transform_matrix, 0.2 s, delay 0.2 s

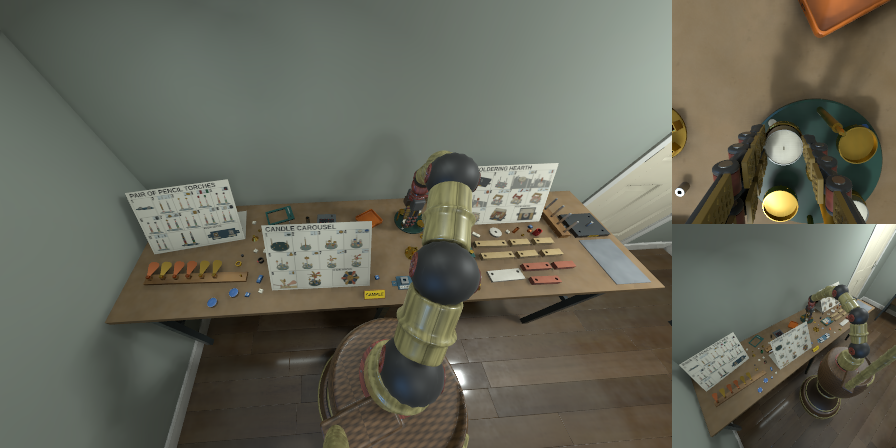R 572 -428 58, 0 1 -100, 97 -25 -1, 36. Base. Camera 49 158 938, 57 -22 -79, -36 -93 0
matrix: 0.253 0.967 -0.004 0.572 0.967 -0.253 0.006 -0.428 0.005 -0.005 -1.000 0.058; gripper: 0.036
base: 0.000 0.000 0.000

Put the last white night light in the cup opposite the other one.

matrix: 0.253 0.967 -0.003 0.571 0.967 -0.253 0.005 -0.427 0.004 -0.004 -1.000 0.049; gripper: 0.031
